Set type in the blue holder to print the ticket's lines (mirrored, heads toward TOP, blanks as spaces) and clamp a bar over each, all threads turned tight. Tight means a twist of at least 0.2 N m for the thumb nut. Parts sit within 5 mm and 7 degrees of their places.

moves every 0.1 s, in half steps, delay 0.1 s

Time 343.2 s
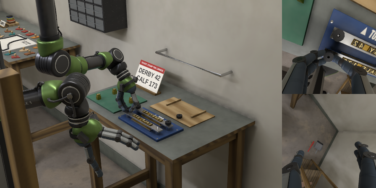C524 R476665510567574492574433491126t500425646i512574647m488574647e367623523 L477710682499600502567502426015t500517644i512483645m488487645e416632628

L502496501499664498500
L502496499511662495500
L501498498523660491500
L501498498526660488500
L501498498523660493500
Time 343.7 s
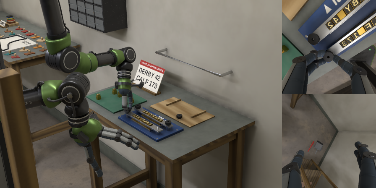C524 R476665510567574492574433491126t500425646i512574647m488574647e367623523 L476711683507599510467512406015t500517644i512483646m488486645e421631633

L503498497516662504500
L506498498506662515500t500480491i500520491
L508498500495662526500
L510498497489660532500
L509498495492660529500
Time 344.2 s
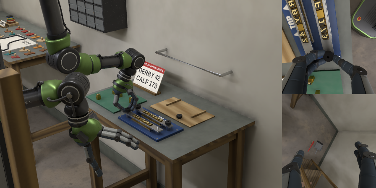C524 R476665510567574492574433492126t500425646i512574647m488574647e367623523 L476711684509599506404510475015t500516643i512483646m488486645e422631633

L507498494497662520500
L502498493499664511500
L500498492499664504500t500478490i500517493
L500498492501664502500
L498498492501664502500
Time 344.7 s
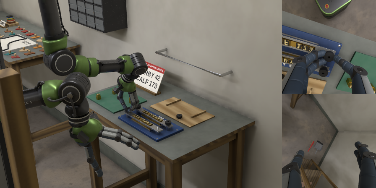C524 R476665510567574492574433491126t500425646i512574647m488574647e367623523 L478711684501600499432501573015t500518644i512484645m488488644e419632630

L498498492502664501500
L496498493502660501500t500484493i500512495m500508497
L496498495502646499500t500495498i500504499m500502499
L494498495502628499500t500501500i500499500m500499500
L495498497503610497500t500501500i500497500m500497500
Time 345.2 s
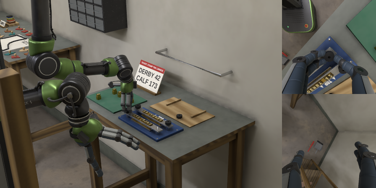C524 R476665510567574492574433491126t500425646i512574647m488574647e367623523 L478711683499600498530502595017t500520644i512484645m488487645e405631621

L498498501503578497500t500502500i500496500m500496500
Lt500502500i500496500m500496500
hold
Lm500496501
Lt500501500i500498501m500494501
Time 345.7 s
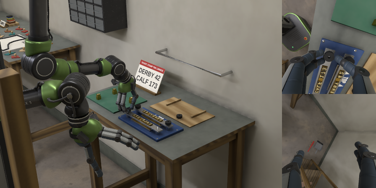C524 R476665510567574492574433491126t500425646i512574647m488574647e367623523 L478710683499600500566500575025t500523645i512479645m488483645e403630617

Lt500502500i500497501
L498500499500494500500t500502501m500495501
L498498499500468500500i500498501m500497501
L498496499500438500500
L498494501500410500500
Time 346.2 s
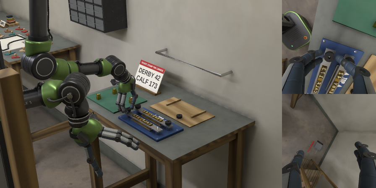C524 R476665510567574492574433491126t500425646i512574647m488574647e367623523 L477710683499600499560501580032t500525645i512476646m488477646e403630617

L501494502500386500500
L501496502502368499500
L503496503504354499500
L501498504504346501500m500499500
L501498504502340501500
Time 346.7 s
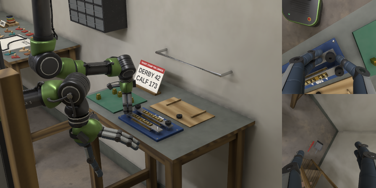C524 R476665510567574492574433491126t500425646i512574647m488574647e367623523 L477710682500600498484502599032t500526646i512476647m488476646e407631623

L501498502501338502500
L500498500501338502500
L498496499500338500500
L496496499501340487500
L493498498503344474500
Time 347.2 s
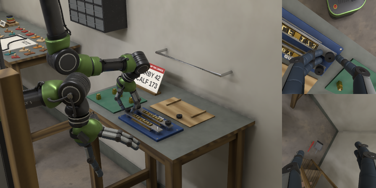C524 R477665510567574492574433491126t500425646i512574647m488574647e367623523 L478710683502600501405502531033t500526646i512476647m488475646e422631632

L493498496506344469500
L493498496502344472500
L497496497495342483500
L498498499485340492500
L502498501474342505500
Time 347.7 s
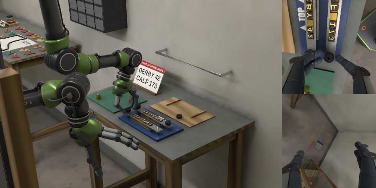C524 R476665510567574492574433491126t500425646i512574647m488574647e367623523 L477710682513598512428518433033t500526646i512476647m488475646e420631632

L502498501467344514500
L502498501468344511500
L500498500479342506500
L497498497488340501500
L496498495496338499500
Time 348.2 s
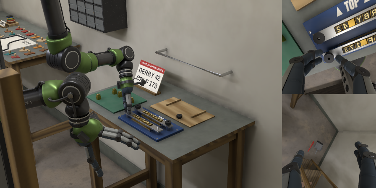C524 R477665510567574492574433492126t500425646i512574647m488574647e367623523 L478710683500600502524502403033t500526646i512476647m488475646e422631635

L496496495498338499500
L499496496499338498500
L499498498499338498500
L500500500501342498500t500496500i500504500m500504500
L500500500501356498500t500495500i500505500
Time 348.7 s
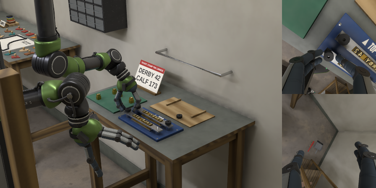C524 R476665510567574492574433491126t500425646i512574647m488574647e367623523 L477710683498600499597502478033t500525646i512476647m488475646e412631622

L500498500503374497500t500495500i500505500m500504500
L502498499503390497500t500495500i500505500m500504500
L502498499503422497500t500499500i500504500m500504500
L502498501503454497500m500504501
Lt500496499m500501500
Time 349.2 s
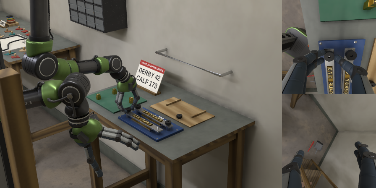C524 R476665510567574492574433491126t500425646i512574647m488574647e367623523 L477710683499600500584501554022t500521646i512483647m488482647e404630616

Lt500490496i500506497m500504498
Lt500485494i500510496m500508496
Li500511496
L498498499500504500500t500484494i500513495m500509497
L498498499500528500500t500481492i500516494m500511496
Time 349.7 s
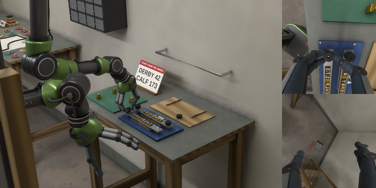C524 R477665510567574492574433491126t500425646i512574647m488574647e367623523 L478710683500600500583500556017t500518645i512483646m488484645e403630616

L498498499500560500500t500480492m500512496
L498498499500590500500t500479491i500518493
L498498499500618500500
L498498501499638498500t500480491i500517493m500510496
L500498500499652498500t500481492i500516494m500509497
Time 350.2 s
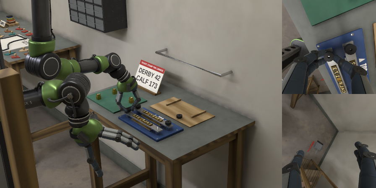C524 R477665510567574492574433491126t500425646i512574647m488574647e367623523 L477710683498600500599502511016t500518645i512484646m488486645e406630617

L500496500499660496500
L500496500497662497500
L501498502497664497500m500509496
L502498501496664499500t500483493
L502496499499664498500
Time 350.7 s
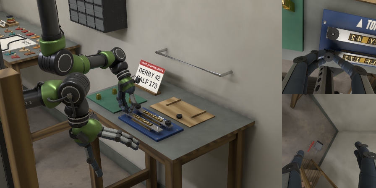C524 R476665510567574492574433491126t500425646i512574647m488574647e367623523 L477710683499600502558502419016t500518644i512483646m488486645e416632628

L501496498512660497500i500516494m500508497
L501498496523658491500
L501498496526658490500
L501500496525660493500t500483493i500517493m500510496
L501500498516662504500
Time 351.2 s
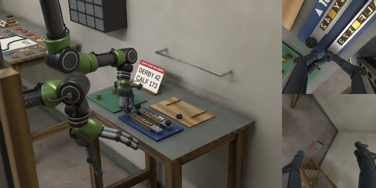C524 R476665510567574492574433491126t500425646i512574647m488574647e367623523 L476711683510599511448515416016t500517644i512483647m488485646e421631633

L504498499506662515500
L508498500495662526500i500519492m500512495
L508498500490660532500
L508498498493660527500
L505500494497660520500t500481493i500519492
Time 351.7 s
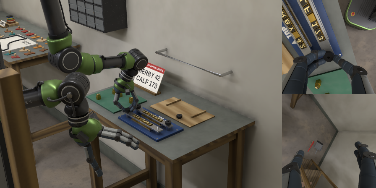C524 R476665510567574492574433492126t500425646i512574647m488574647e367623523 L477711684504600501400504506016t500518644i512484646m488486645e424631634

L502500493501662510500t500479492
L500500494502664506500t500479491
L498500494501666502500i500517493m500509497
L498500494501666502500
L498500494502666499500
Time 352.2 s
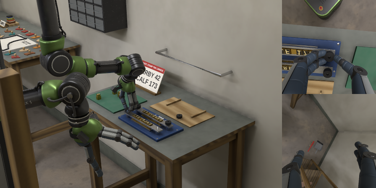C524 R476665510567574492574433491126t500425646i512574647m488574647e367623523 L478711683500600499449501586016t500519645i512485646m488487645e416632628

L496500495502660499500t500485495i500512496m500506498
L496500495503644497500t500496499i500504499m500502500
L497500497503628497500t500501500i500499500m500499500
L497500497503610497500t500502500i500498500m500497500
L498500501503576497500t500502500i500496500m500496500
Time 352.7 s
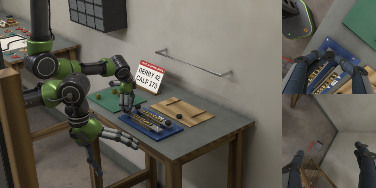C524 R476665510567574492574433491126t500425646i512574647m488574647e367623523 L478711682499600498545502589019t500522645i512484646m488487645e404630620

L501498502503544497500t500503499i500494500m500494500
Lt500504500i500494500m500493501
Lt500503500i500495500m500493501
Lt500501500
Lm500497501
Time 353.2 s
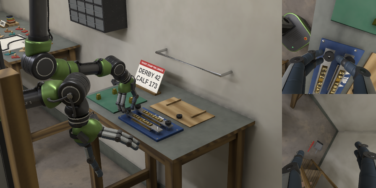C524 R476665510567574492574433491126t500425646i512574647m488574647e367623523 L478711683500600500567500575031t500526645i512477646m488478646e403630617

L498498501500494500500m500498501
L498496501500468500500t500500501
L498494501500438500500
L498494501500410500500
L501494502500386500500
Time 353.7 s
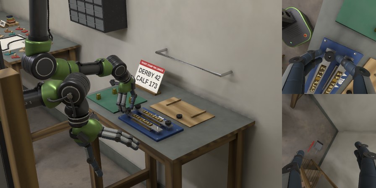C524 R476665510567574492574433491126t500425646i512574647m488574647e367623523 L477710683499600499551501586033t500526646i512476646m488476647e403630618

L501496502502368499500
L503496503504354501500
L501498504504346501500
L501496504502340501500
L501496502502338501500
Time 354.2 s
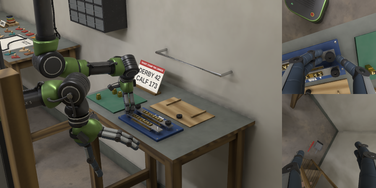C524 R476665510567574492574433491126t500425646i512574647m488574647e367623523 L477710683501600499454501589033t500526646i512476646m488476647e413632626

L500498500501338502500
L498498499500338500500
L495498497501340487500
L493498498503344474500
L493498496506344469500
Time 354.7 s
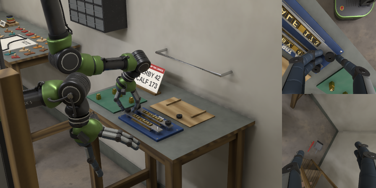C524 R477665510567574492574433491126t500425646i512574647m488574647e367623523 L478710683506600503400506500033t500526646i512476646m488476647e423631633

L493498496502344472500
L495496497494342481500
L498498499485340492500
L502498501474342505500
L503498503467344516500
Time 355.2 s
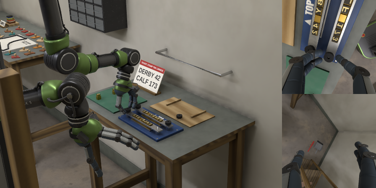C524 R476665510567574492574433491126t500425646i512574647m488574647e367623523 L477710683510599511453515413033t500526646i512476646m488476647e421631633

L502498501468344513500
L500498500479342506500
L497498497490340501500
L496496495496338499500
L498496494498338499500
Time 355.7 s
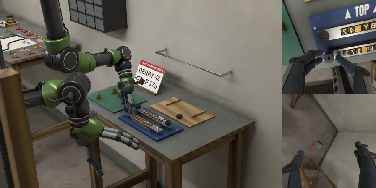C524 R477665510567574492574433492126t500425646i512574647m488574647e367623523 L478710683499600501545502410033t500526646i512476646m488476647e420631633

L499496496499338498500
L499498498501338498500
L500500500501342498500t500495500i500503501m500504500
L500500500503356497500t500494500i500504501m500505500
L500498500503372497500t500494500i500504500m500505500
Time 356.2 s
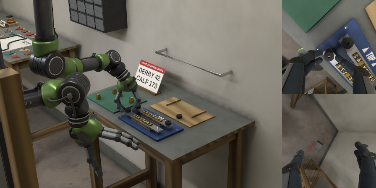C524 R476665510567574492574433491126t500425646i512574647m488574647e367623523 L477710683498600499600502498029t500524646i512477647m488477647e410631620

L500498500503390497500t500494500i500506500m500505500
L502498499503422497500t500497498i500502499m500502499
L502498501503454497500t500489496i500507498m500506498
Lt500483492i500511495m500511495
Lt500483493i500512496
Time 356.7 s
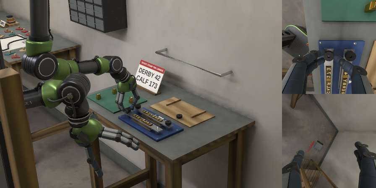C524 R477665510567574492574433491126t500425646i512574647m488574647e367623523 L478710683500600500583500556017t500518645i512482646m488485645e403630616

Lt500481491i500515494m500512495
Lt500480491i500516494
L496498499500504500500t500479490i500517493m500513495
L496498499500530500500i500518493m500513495
L496496499501562502500
L496496499501592502500
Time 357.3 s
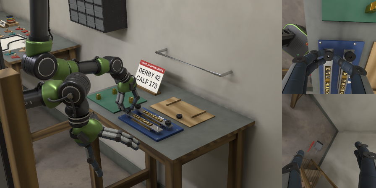C524 R477665510567574492574433491126t500425646i512574647m488574647e367623523 L478710683500600500584500554015t500517644i512483646m488486645e403630616

L496496501500618500500
L498496501499636498500
L498496501499650496500
L501496502499660496500
L501496502499666496500
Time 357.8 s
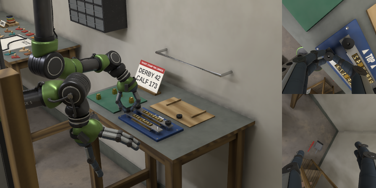C524 R477665509567574492574433491126t500425646i512574647m488574647e367623523 L477710682498600501599502483015t500517644i512483646m488487644e410631620

L501496502497668497500
L502496501497668497500
L502496501498666499500
L502496499512664497500
L501496498523662491500
